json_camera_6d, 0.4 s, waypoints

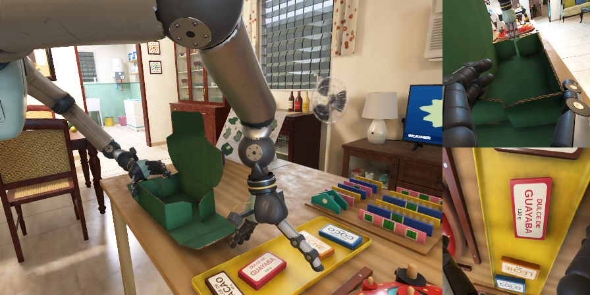R 112 234 547, 17 98 9, -64 4 77, 126, tips 0 -102 125, 23 103 128, 0 101 129, -23 101 129. L -238 116 905, 67 27 -69, -72 49 -50, 104, tips 0 81 143, 23 -42 147, 0 -41 146, -23 -57 145. Base. Camera 411, -4 -97 -25
{"right": {"position": [0.112, 0.234, 0.547], "rotation": [-0.751, 0.188, -0.633, -0.638, 0.040, 0.769], "gripper": 0.126, "thumb": [0.000, -0.102, 0.125], "index": [0.023, 0.103, 0.128], "middle": [0.000, 0.101, 0.129], "ring": [-0.023, 0.101, 0.129]}, "left": {"position": [-0.238, 0.116, 0.905], "rotation": [-0.203, -0.831, -0.519, -0.716, 0.487, -0.500], "gripper": 0.104, "thumb": [0.000, 0.081, 0.143], "index": [0.023, -0.042, 0.147], "middle": [0.000, -0.041, 0.146], "ring": [-0.023, -0.057, 0.145]}, "base": [0.000, 0.000, 0.000]}

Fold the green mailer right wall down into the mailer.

{"right": {"position": [0.080, 0.208, 0.557], "rotation": [-0.853, 0.152, -0.500, -0.504, 0.015, 0.864], "gripper": 0.126, "thumb": [0.000, -0.103, 0.125], "index": [0.023, 0.102, 0.129], "middle": [0.000, 0.102, 0.129], "ring": [-0.023, 0.102, 0.128]}, "left": {"position": [-0.240, 0.126, 0.911], "rotation": [-0.157, -0.855, -0.494, -0.725, 0.439, -0.530], "gripper": 0.089, "thumb": [0.000, 0.076, 0.145], "index": [0.023, -0.043, 0.147], "middle": [0.000, -0.041, 0.146], "ring": [-0.023, -0.043, 0.147]}, "base": [0.000, 0.000, -0.001]}
